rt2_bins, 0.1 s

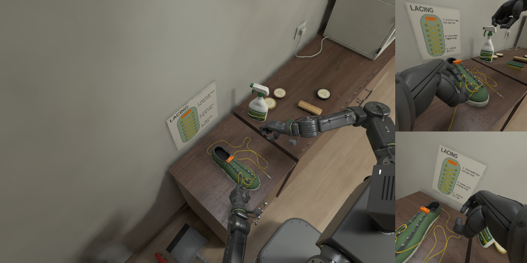R 512 -137 249, 23 37 -90, 97 1 25, 6, tips 15 26 91, 15 53 92, 6 37 62, -8 34 55, -18 32 50. L 435 79 134, -2 -70 -71, -95 23 -21, 5, tips 15 -27 91, 15 -52 92, 5 -36 62, -8 -34 55, -18 -33 50. Base. Camera 256 398 1295, 41 -29 -86, -71 -70 -10

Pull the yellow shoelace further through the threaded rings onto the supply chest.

0 128 127 126 128 128 128 236 128 128 128 128 128 128 128 128 128 128 128 128 128 128 128 128 128 128 128 128 128 239 128 128 128 128 128 128 128 128 128 128 128 128 128 128 128 128 128 128
